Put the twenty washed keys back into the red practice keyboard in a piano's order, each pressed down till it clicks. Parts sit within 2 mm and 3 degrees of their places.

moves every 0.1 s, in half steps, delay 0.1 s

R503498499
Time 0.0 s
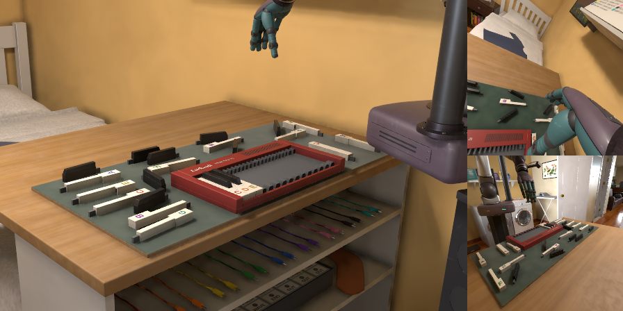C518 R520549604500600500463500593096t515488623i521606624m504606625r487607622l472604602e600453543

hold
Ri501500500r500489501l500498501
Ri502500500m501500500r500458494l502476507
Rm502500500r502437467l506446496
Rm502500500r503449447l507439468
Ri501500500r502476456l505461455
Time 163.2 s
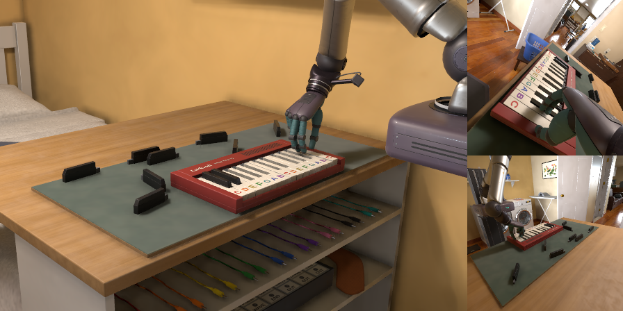C518 R549608597503600497431500428029t516525625i524569625m507569625r490542556l478542551e559488567

R505500501
R505496501
R506492499t499504500i499495500m499495500r500498510l501497509
R508490493502500503500
R510490489505500504500t500506500i500495500m500495500
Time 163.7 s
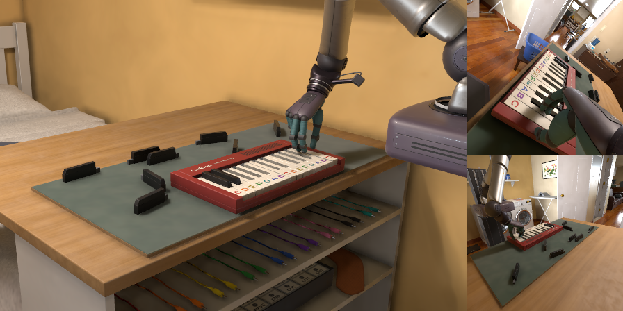C518 R549608597503600497431500428032t515521624i524568625m507568625r490541558l478541552e559487567

R513494487505500504500t500505500i500495500m500495500
R513498490t500505500i500495500m500495500
R509500492502500503500t500505500i500495500m500495500
R505504497t500505500i500494500m500495500
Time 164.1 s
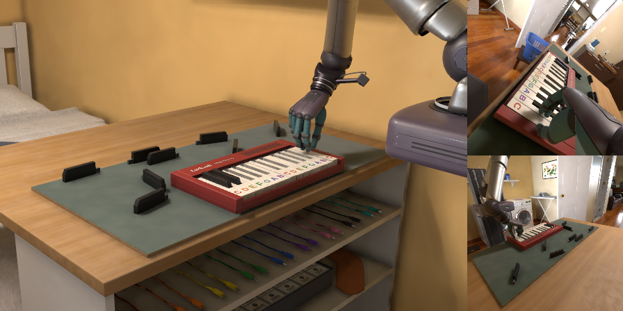C518 R551607595501600499431500428017t515529624i524561626m506561626r490540566l479539560e560485566

R503506498t500505500i500494500m500495500
R503512498t500505500i500494500m500494500
R502518499t500505500i500494500m500494500
R502524499t500505500
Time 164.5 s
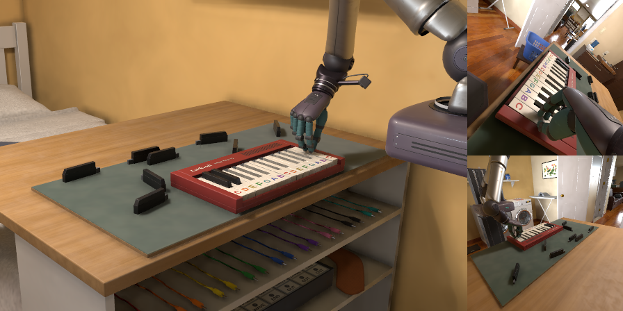C518 R551608595499600500431499428004t515535624i524554626m506555626r490540566l479539560e560485567

R502532499t500505500
R501536497t500505500
Rt500502500
Rt500504499i499497499m500497499r500500499l500500499
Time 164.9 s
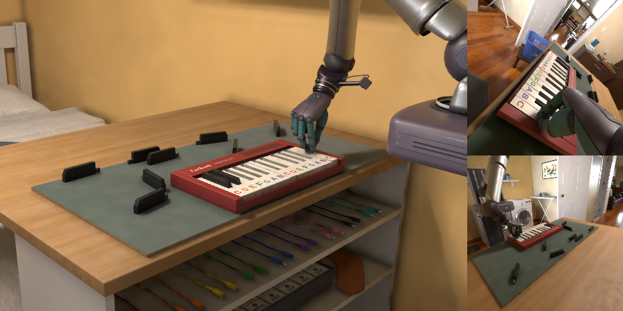C518 R552608596500600501430500428000t516540624i524551626m506551626r490540566l479539560e560486567

Rt500508497i498495498m500495497r500500497l500500498
Rt501512496i498493497m499494496l501500497
Rr500500497
Rr500500497l501501497
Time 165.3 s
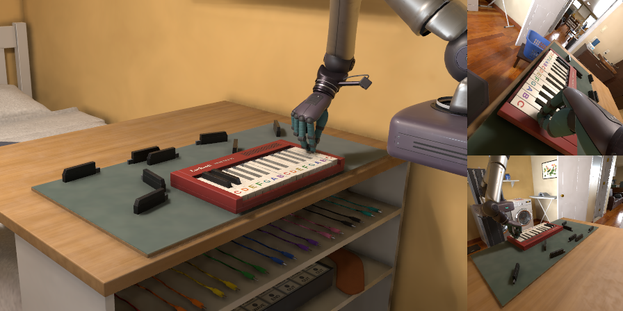C518 R552608596500600501430501428000t516541624i523550625m506549625r490540564l479539558e560486567

Rt501511496m500496498r500500497
Rr500500497l500500498
R495532491r500501497l500500498
R495522491l500500498
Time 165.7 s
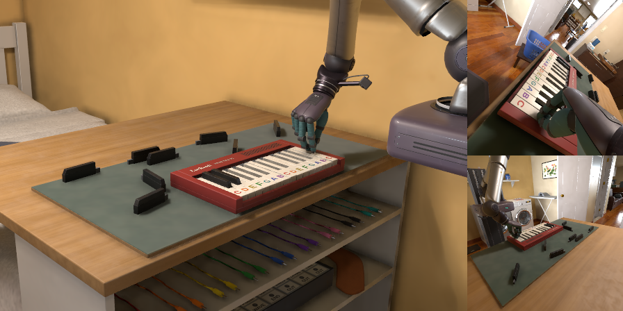C518 R552608596500600501430501428000t516541623i524549625m506548624r490540560l479539554e560486567

R495504491t500510496i499496498
R489474490t500504498i500502500m500502500r500500501l500500501
R480446486t499493500i501511501m500511501r500500502l500500504
R459438478499502503500t499486501i501515501m500513501r500500506
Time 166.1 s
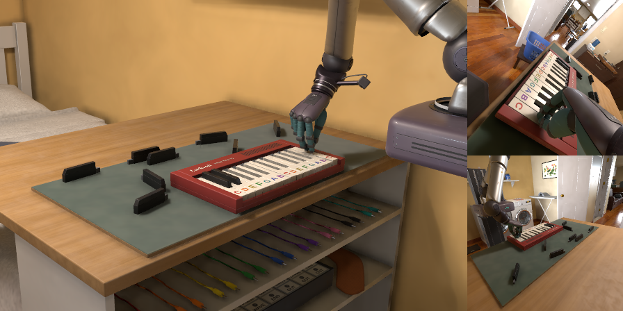C518 R551607595500600500431500428000t515542623i524551625m506550624r490540559l479539554e560486566

R434454467500504500500i501513501m500514501l500500502
R401476454500504500500i500508500r500500504l500500502
R374490445500506500500t501498500i499503499r500500502
R358496438500506500500r500500502
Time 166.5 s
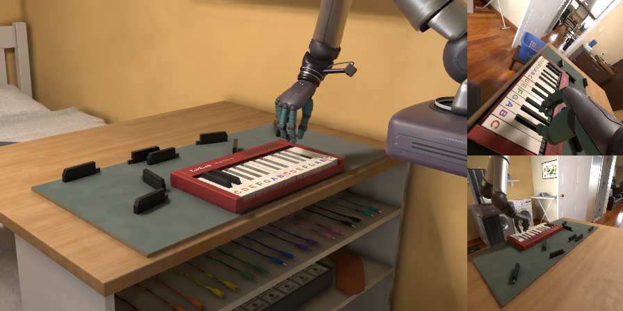C518 R538599589500600500429500429022t514528624i525565626m506565625r490540565l478539557e560480558

R352498435500506500500l501500502
R351498433501506502500
R349500434501508502500
R349498434501508502500
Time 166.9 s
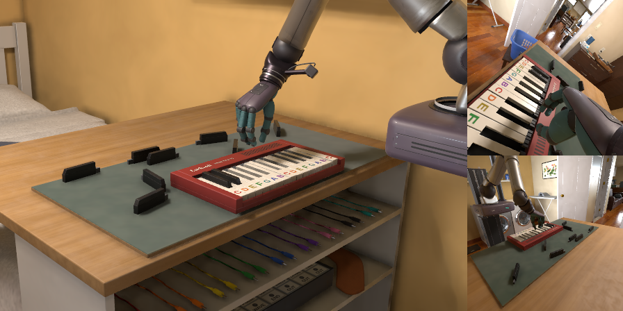C518 R513599579501600500427501432022t515528624i524565625m506566625r490540566l479539559e554481549

R349498434499508503500
R350498431499506503500
R351498433499506503500
R351498433501506502500
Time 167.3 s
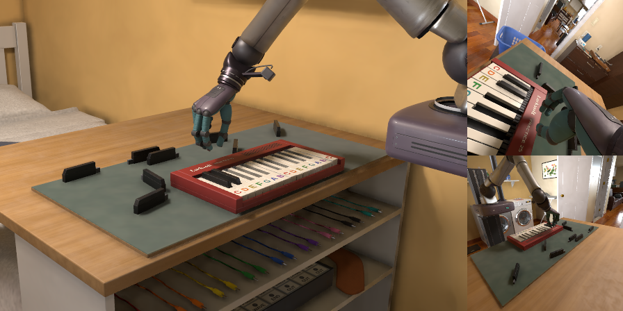C518 R487599568500600500424500435022t515528624i524565625m506566625r490540566l479539559e547486541

R355498437501508502500
R371500444
R393504454501506502500
R427510467
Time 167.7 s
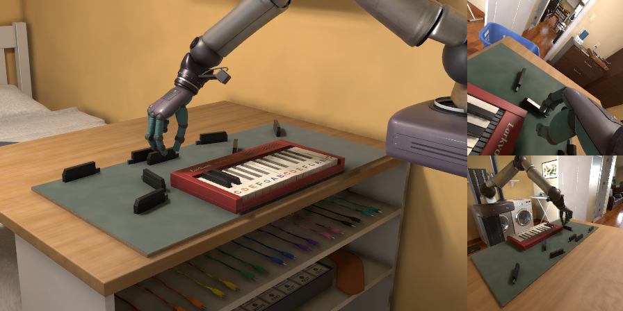C518 R463599557501600500422500438022t515528624i524565625m506566625r490540566l479539559e540495534

R455516480
R480520491
R493520497
R500514500
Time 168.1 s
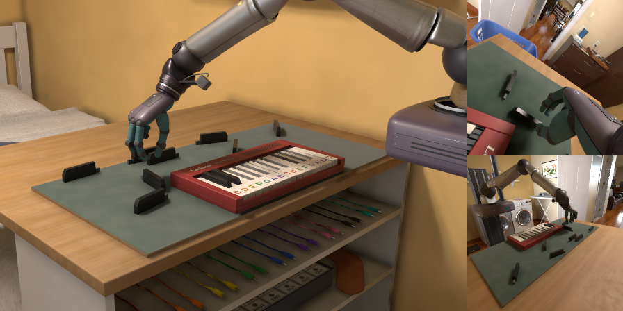C518 R455602554501600500421501439022t515528624i524565625m506566625r490540566l479539559e537502532

R501508502
R503504501
hold
hold
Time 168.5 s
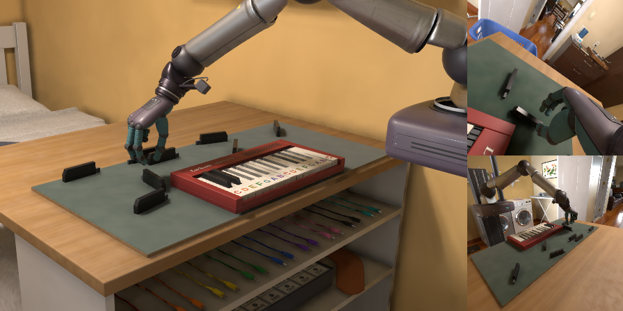C518 R455604554500600500421500439022t515528624i524565625m506566625r490540566l479539559e536503533

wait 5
R508506493498500501500
R512518488
R514528485
R512534486
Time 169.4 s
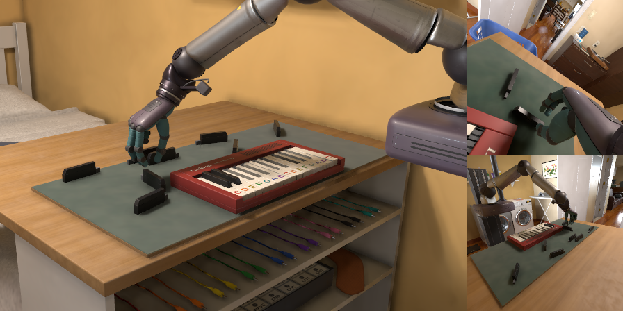C518 R456605553500600500421500439022t515528624i524565625m506566625r490540566l479539559e536504533

R510534489
R506528494t500504501i500497501m500495500
R502518496
R502510499t500504500i500496500m500495500
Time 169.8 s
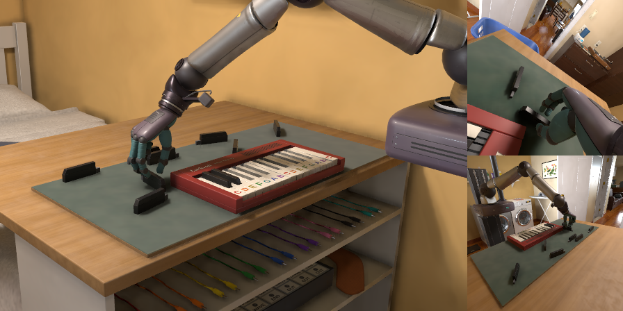C518 R457611551500600500421500439021t515529624i524565625m506565625r490540566l479539559e535506532

Rt500506500i500494500m500495500
Ri500494500m500495500
Rt500505500i500494500m500495500
Rt500500499i500493499m500499499
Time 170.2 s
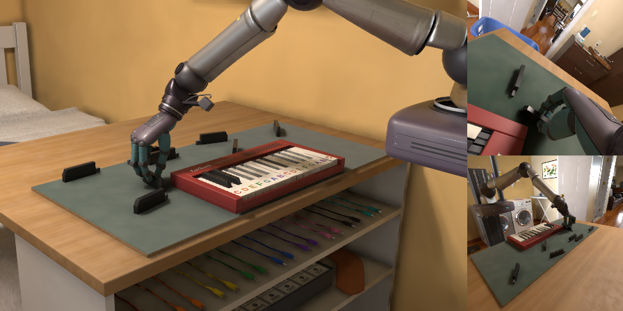C518 R457612551500600500421500439009t515535625i524559626m506558626r490540566l479539559e535507533

Rt500506498i499497499m500497499r500500499
Rt501512496i499496498m500496498r500500497l500500498
Rt502517495i498496498m499494497
Rt502515495r500500497l501500497
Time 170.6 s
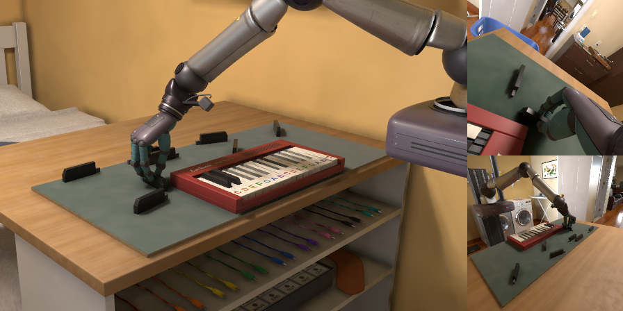C518 R457612551500600500421500439007t515535625i524557626m507557626r490540565l479539559e535507533

Ri498493498m499493497r500500497
Ri499493497r500500497l501500498
R503492501t501513496r500500497l500500498
R503480501
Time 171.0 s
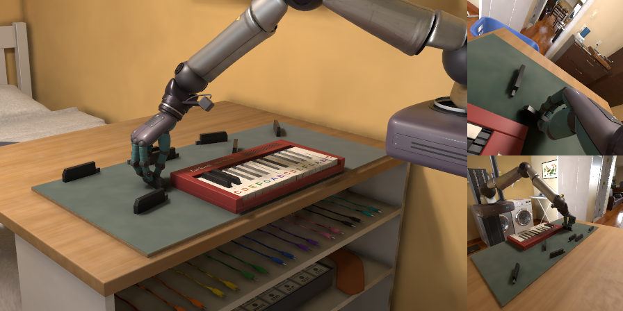C518 R457612551500600500421500439006t515536624i524557626m506557626r490540562l479539556e535507533

R504454500r500500497l500500498
R509422499
R525412499500498500500r500501497l500501498
R550426502500496500500
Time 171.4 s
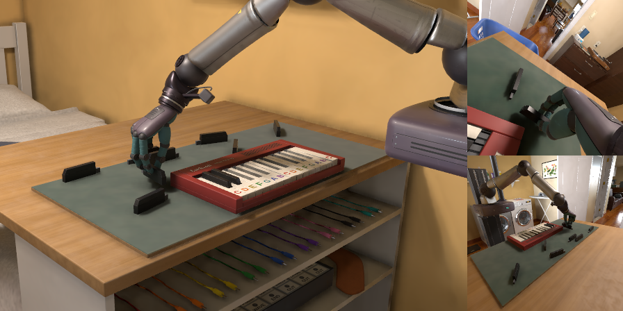C518 R457606551500600500421499439006t515536624i524557625m506557626r491540559l479540554e536502531

R585452505500492500500
R620476505500490500500r499501499l500501499
R647490505499486498500
R662496506499486498500
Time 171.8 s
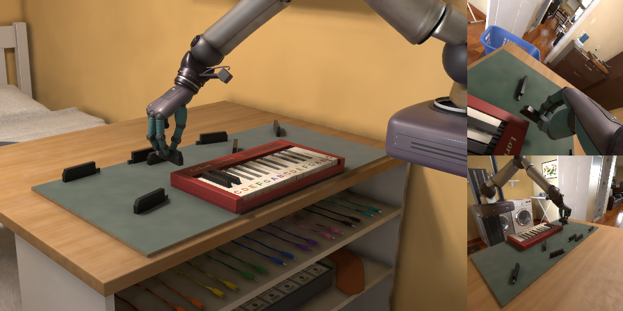C518 R469597552499600500423499436006t515536624i524557625m506557626r490541557l479541552e543490530

R657500506499486498500r500502499l500501499
R642502504500488500500
R614508504500490500500
R583516502501492497500
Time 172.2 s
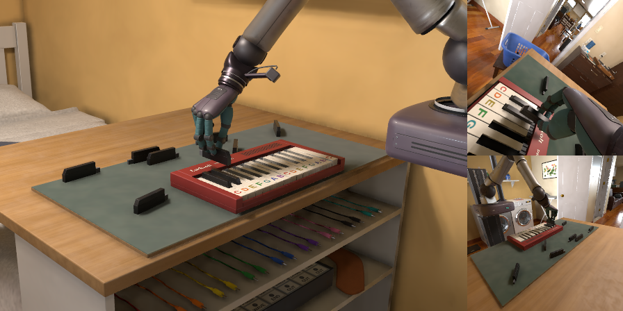C518 R494596553499600500428499430006t515536624i524557625m506557626r490543556l478542551e551479532

R550524502
R526530501
R513528502
R507520500
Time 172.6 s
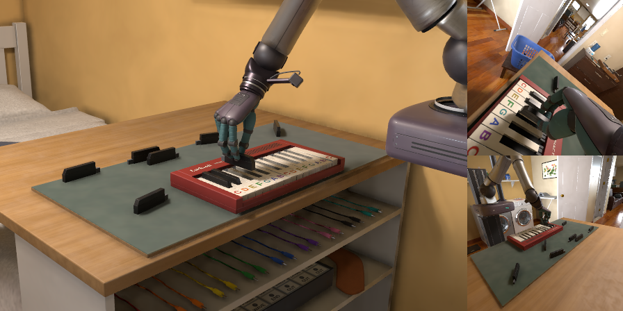C518 R505600553500600500431500428006t515536624i524557625m506557626r490543556l478542551e553478534

R503510501
R502504499
hold
hold
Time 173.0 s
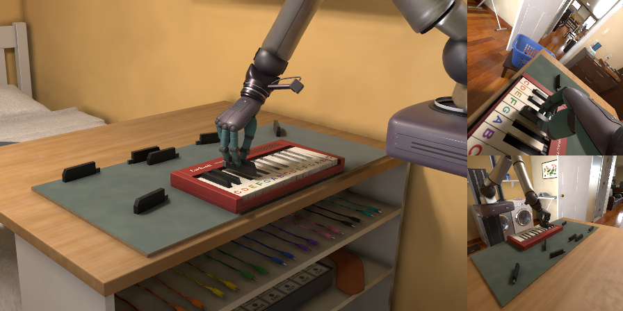C518 R505603553500600500431500428006t515536624i524557625m506557626r490543556l478542551e551479535

hold
R501498502500500507500
R498498504500498512500
R499498503502498515500
R503500501506500515500
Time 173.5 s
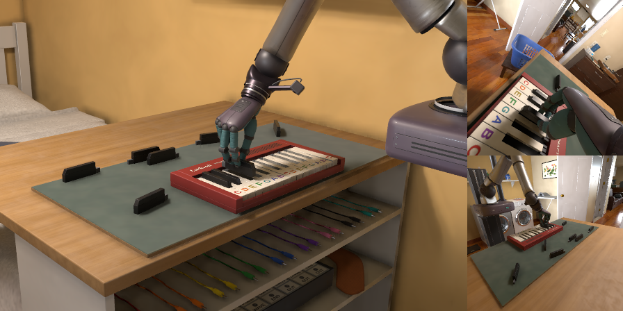C518 R505603553498600500431498428006t515536624i524557625m506557626r490543556l478542551e552479536

R506502499510500513500
R506504499509500511500
R505506497
R505508497
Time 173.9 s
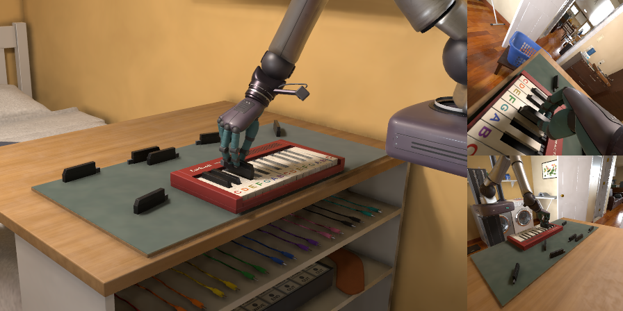C518 R505603553490599504431496427006t515536624i524557625m506557626r490543556l478542551e553478536

R505510497
R505512497
R504514500498500497500
R501514502493500492500
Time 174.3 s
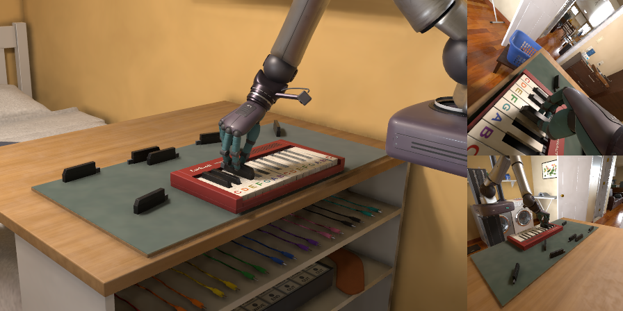C518 R505605553489599505432496427006t515536624i524557625m506557626r490543556l478542551e552479537

R499514505492500491500
R499512505491500489500t501510497i499495499m500494498
Rt500503499i500498499m500498499
R501502502t500499500i500501500m500501500
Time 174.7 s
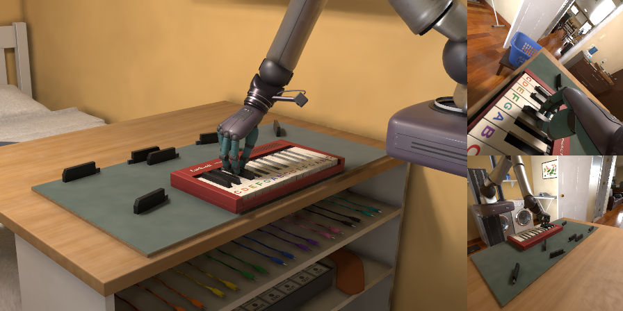C518 R505608553493600501431496427006t515536624i524557625m506557626r490543556l478542551e550482538

Rt500497500i500503500m500503500
Rt500495500i500505500m500505500
hold
hold
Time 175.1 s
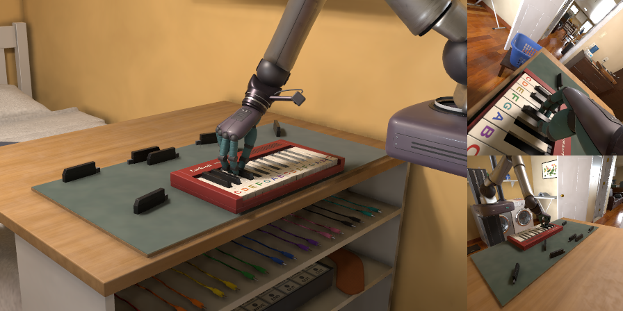C518 R505608553495600500431497427011t515535624i524560626m506560626r490543556l478542551e549482538

Rt500496501
Rt500496501
Rt500495501
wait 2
R503484501498500501500t500495501
R503470501t500503500i499495500m500494499r500497510l501497509
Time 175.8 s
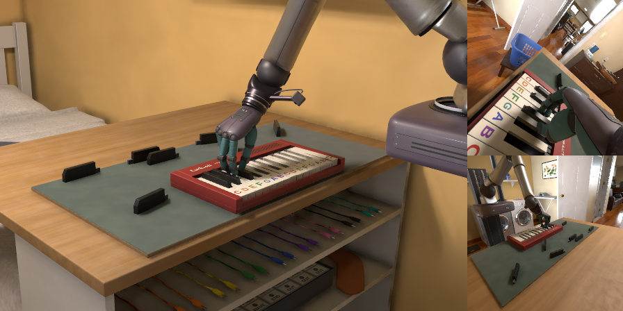C518 R505608553495600500431497427017t515531624i524563625m506563626r490543556l478542551e549482538

R504468502499500498500t500506500
R507476503500500496500t500507500i500494500m500494500
R508488505499500494500t500506500i500494500m500495500r500500503
R509494507499502494500t500506500i500494500m500495500
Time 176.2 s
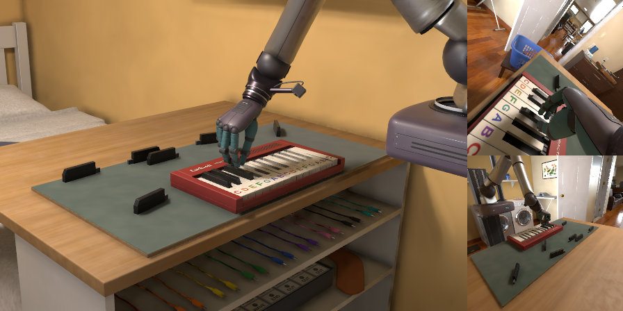C518 R505604554497600499431497427007t515535625i524557626m506557625r490540565l479539559e551480537

R508502505t500506500i500494500m500495500
R505508504501500497500t500506500m500496500
R503516501t500505498i499496499m500498499
R501522497t501509497i499495498m500496498r500500498l500500498
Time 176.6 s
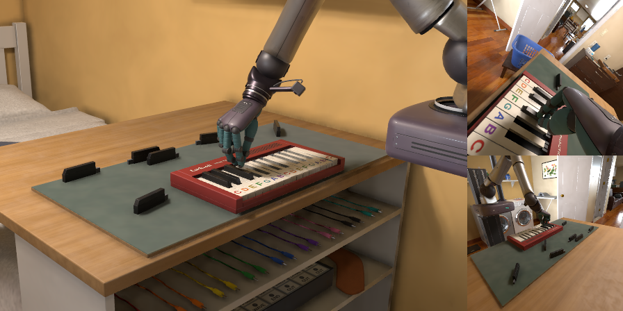C518 R506604555499600499431499428000t515541625i524551626m506551626r490540566l479539560e551480537

R500526496t501511496i498494498m500494498r500500497
R501530497t501506498i500498499m500497499r500500497l501500497
R503530501t501505499i500501500r500500497
Rt501505498m500501500l500500498
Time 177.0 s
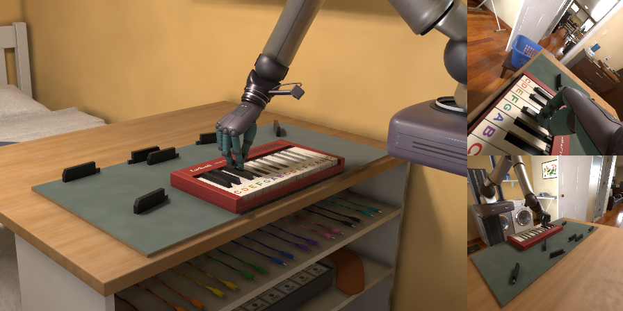C518 R505606553498600499431498428000t514540625i523546624m506548624r490540563l479539557e550482537

Rt502511497i500501500m500499500r500501498l500501498
R505528504t502516494i499498499m500496498r500501498
Rr500500497l500501498
Rr500500497l500501498
R505520504l500501498
R505508504r500501498l500501498
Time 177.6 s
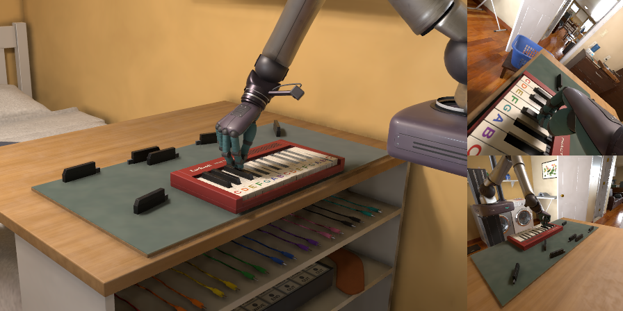C518 R505606553498600498431498428000t514541625i523546623m506548623r490541559l479541554e550482537

R502488503501502497500t502512496i499500500m499498499r500500499l500500499
R497464499502506499500t502502498i501507501m500506500r500500502l501499502
R482452490500520500500t501491500i502512502m501513501r500499507l500499503
R463456473500538500500t501486501i501513501m500514501r500499505l500498506
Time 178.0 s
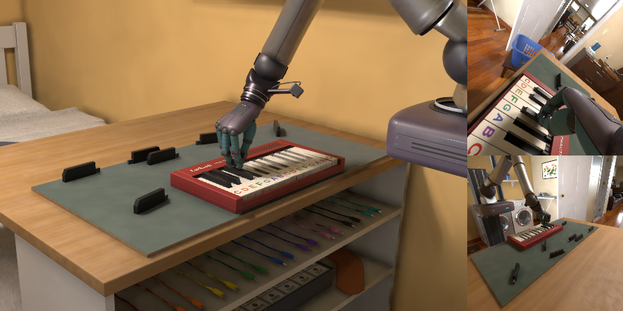C518 R505604554500600499430499428000t514542624i523550625m506551624r490541558l479541553e551481536

R439476457500560500500t500487501i500512500m500511501
R415490439500582500500r500500502l500499504
R398496431500598500500
R389496424500606500500r500500502
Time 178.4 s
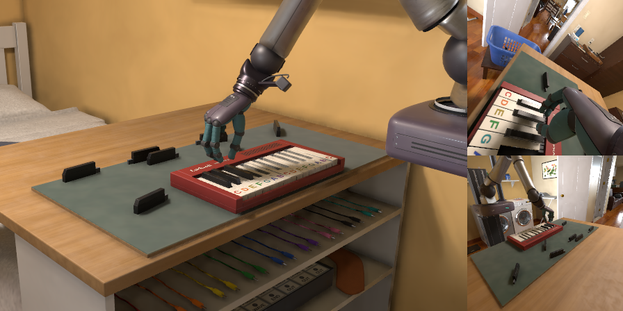C518 R495599548500600499412499452020t515529624i524564625m506565625r491540563l478539559e554476529

R387496421500610500500r500500502
R387498421500608500500
R398500426501600502500
R412502438501586502500e467540473
